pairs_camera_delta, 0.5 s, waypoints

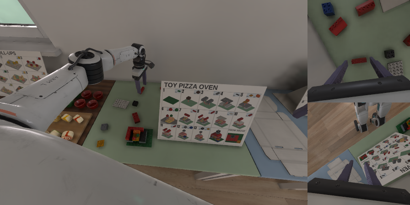R 396 42 251, 0 64 77, -68 -56 47, 44. L -84 -109 741, 0 65 76, -33 72 -61, 87. Base. Head 20 50. Camera 536, 0 -64 -77

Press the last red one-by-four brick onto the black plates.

R: position x=+0 y=+0 z=+0 rotation rx=-0.2 ry=+0.0 rz=+0.0 | L: position x=+1 y=+12 z=+16 rotation rx=+0.0 ry=+0.1 rz=+0.1 | base forward=+0 left=+0 turn_left=+0.0
